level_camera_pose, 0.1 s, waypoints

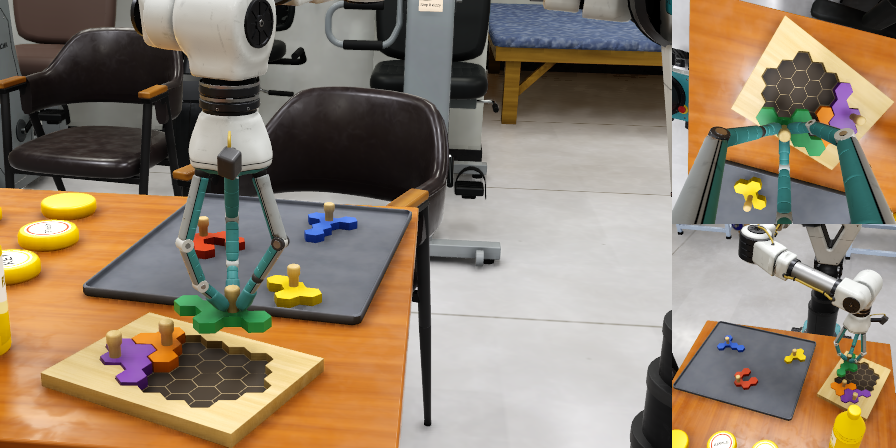R -104 397 918, -1 100 0, -91 -1 41, 8, tips 0 -10 199, 9 6 200, -8 5 199. Camera 478, 0 32 95, 100 -1 0
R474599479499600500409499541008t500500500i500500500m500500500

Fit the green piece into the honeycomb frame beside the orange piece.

R474600480499600500409499541000t499508497i485492494m511496496
